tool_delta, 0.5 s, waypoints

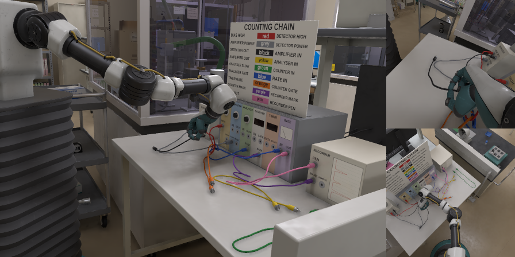R 10 383 1192, -27 96 -10, -37 -1 93, 0, tips 17 38 106, 20 51 108, 6 44 66, -10 42 58, -22 41 53. Base. Camera 1266, 1 27 96, 100 -3 0

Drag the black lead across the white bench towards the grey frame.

R478482563501496500500t501503499i500496497m500500500r500500500l501500498 B500500500
